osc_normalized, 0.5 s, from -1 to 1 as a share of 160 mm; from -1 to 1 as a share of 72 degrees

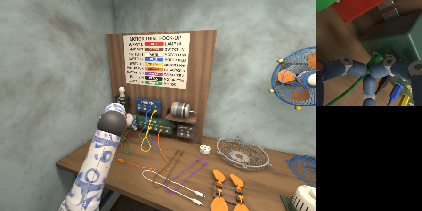R 705 182 79, 70 -6 -72, 30 -88 36, 7, tips 0 -13 132, 8 4 130, -10 6 132. Base. Camera -66 -306 547, 88 35 -33, 37 -93 2

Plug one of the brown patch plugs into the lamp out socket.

[-0.264, -0.150, 0.175, 0.006, 0.012, 0.000, 0.73, 0.000, -0.018, 0.000, 0.012, 0.007, -0.001, -0.015, 0.004, 0.000, 0.000, 0.000, 0.000]
